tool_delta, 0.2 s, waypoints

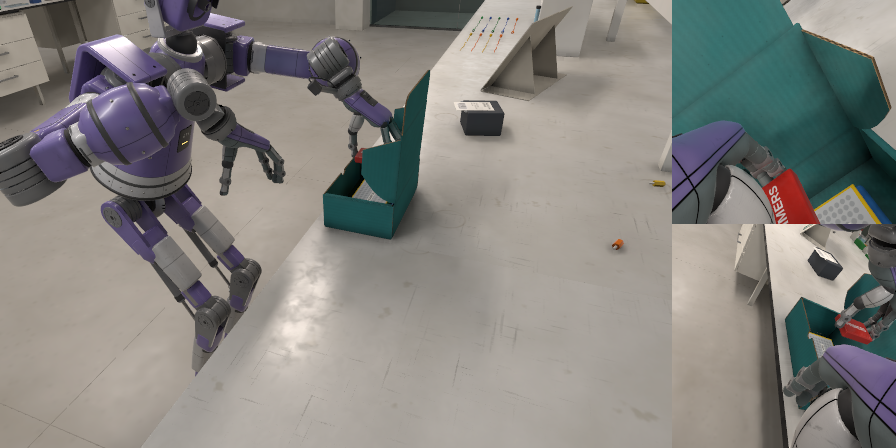R -185 441 830, -5 100 -5, 76 7 65, 96, tips 15 -9 124, 21 103 125, 3 103 126, -12 104 121. L 70 442 952, 0 100 0, -93 0 36, 71, tips 16 -9 125, 21 -96 127, 4 -93 126, -13 -93 122. Base. Camera 1479, -1 55 83, 100 2 0

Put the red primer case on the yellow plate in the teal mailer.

R500500500t500500501i500500501m500500500r500501500 L499494508501500500485t500479498i500503501m501510499r500503500 B500500500
